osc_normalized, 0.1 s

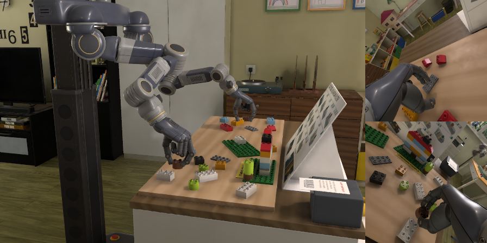R 412 -298 77, 0 0 -100, 100 5 0, 25, tips 15 23 124, 24 63 125, 7 63 125, -10 40 61, -21 40 55. L 533 330 69, -1 1 -100, -95 -33 1, 42, tips 15 -18 124, 24 -76 125, 7 -76 125, -10 -40 66, -21 -40 59. Base. Camera 716 -1287 456, -27 93 -24, 96 28 -1

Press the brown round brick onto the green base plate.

[0.072, 0.129, 0.003, 0.008, 0.009, 0.021, 0.79, 0.000, 0.000, 0.000, 0.000, 0.000, 0.000, 0.000, 0.000, 0.000, 0.000, 0.000, 0.000, 0.000, 0.000, 0.000, -0.010, 0.151, 0.000, -0.001, 0.002, -0.022, 0.11, 0.000, 0.000, 0.000, 0.000, 0.000, 0.000, 0.000, 0.000, 0.000, 0.000, 0.000, 0.000, 0.000, 0.000, 0.000, 0.000, 0.000, 0.000]
